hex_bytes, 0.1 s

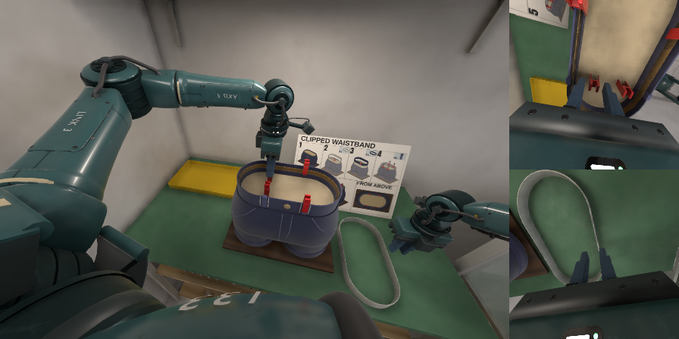R 434 513 238, 0 100 0, 97 0 -22, 20. L 49 326 392, 0 100 0, -22 0 -98, 32. Base. Head 25 40. Camera 610, 0 64 77, 100 0 0

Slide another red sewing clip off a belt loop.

800800800800800800D1980B7FF773800800800B4A800800800800800
